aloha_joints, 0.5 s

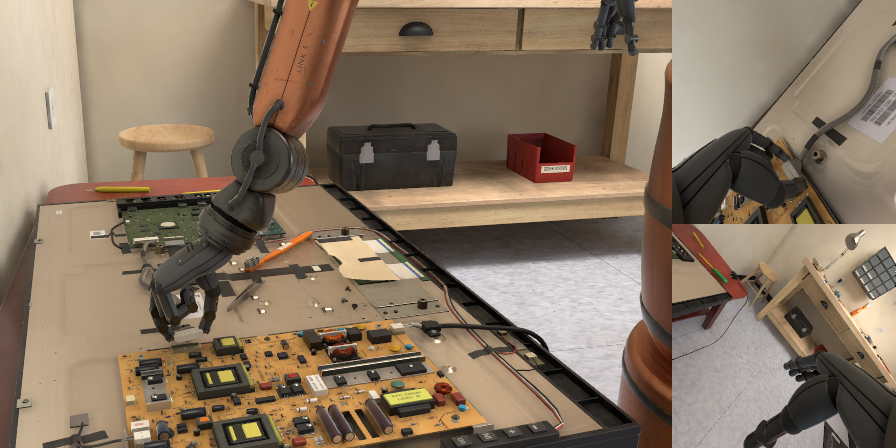R joints -69 53 -44 126 32 -8 4, 428 27 338, 0 0 -100, 100 0 0, 81, tips 13 -10 103, 18 89 104, 3 90 105, -11 90 102. L joints 63 67 -25 80 -4 -15 37, 151 699 57, 6 -6 -100, 7 -100 6, 15, tips 15 -21 104, 13 -59 105, 5 -38 53, -9 -36 47. Torso joints 18. Camera -674 725 443, 93 -22 -31, -23 -97 1
[1.096, 1.168, -0.431, 1.397, -0.062, -0.267, 0.639, 0.19, 0.015, -0.021, 0.104, 0.013, -0.059, 0.105, 0.005, -0.038, 0.053, -0.009, -0.036, 0.047, -1.198, 0.919, -0.771, 2.192, 0.566, -0.136, 0.069, 1.00, 0.013, -0.010, 0.103, 0.018, 0.089, 0.104, 0.003, 0.090, 0.105, -0.011, 0.090, 0.102, 0.018]

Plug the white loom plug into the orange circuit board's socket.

[1.108, 1.171, -0.425, 1.395, -0.070, -0.271, 0.637, 0.00, 0.012, -0.043, 0.097, 0.016, -0.037, 0.098, 0.005, -0.037, 0.053, -0.009, -0.035, 0.048, -1.198, 0.919, -0.771, 2.193, 0.566, -0.136, 0.069, 1.00, 0.013, -0.010, 0.103, 0.018, 0.089, 0.104, 0.003, 0.090, 0.105, -0.011, 0.090, 0.102, 0.018]
